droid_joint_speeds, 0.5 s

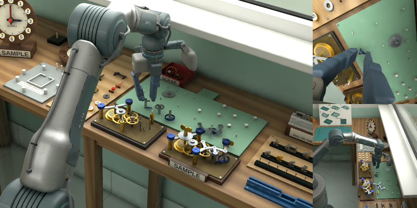R joints 3 40 77 0 63 142, 676 -32 39, 1 0 -100, 58 -81 0, 21. Torso joints 25. Base. Camera -617 -439 934, 79 24 -56, 32 -95 5

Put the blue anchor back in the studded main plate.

[0.00, 0.03, 0.03, 0.00, -0.06, 0.02, 0.76, 0.000, 0.000, 0.000, 0.000]
